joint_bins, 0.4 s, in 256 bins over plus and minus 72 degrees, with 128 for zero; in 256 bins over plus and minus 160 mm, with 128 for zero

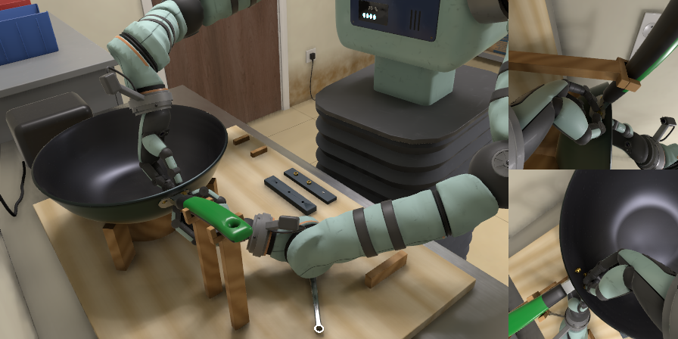R joints 72 36 -56 75 107 -82 154, 580 -17 1017, 2 89 -46, 24 -45 -86, 0, tips 10 38 102, 18 44 104, 3 48 104. L joints 49 27 -66 65 -118 -42 -22, 579 -4 1002, 12 -73 67, -86 26 44, 0, tips 15 -29 90, 19 -45 92, 6 -37 55. Torso joints 301. Base. Camera 831 484 1397, -52 -65 -56, -75 66 -7

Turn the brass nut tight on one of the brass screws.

128 128 128 128 128 128 128 0 128 128 128 128 128 128 128 128 128 128 129 128 130 128 129 127 3 128 133 130 129 122 130 128 129 129 128 128 128 128
